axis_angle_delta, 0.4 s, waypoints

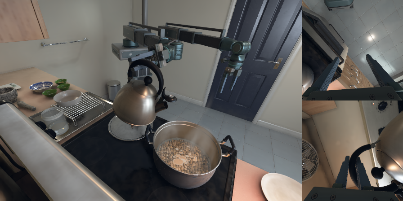R 852 -426 1359, 40 -92 -3, 30 16 -94, 18. L 794 170 1128, 0 0 -100, 0 100 0, 80. Camera 1251 -566 1489, -75 39 -53, 44 90 4

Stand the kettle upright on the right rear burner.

right position: -10.0 -12.8 -1.4; rotation: 0.32 -0.56 -0.77 22.8; gripper: 0.0
left position: 0.0 0.0 0.0; rotation: -0.07 -1.00 0.00 0.1
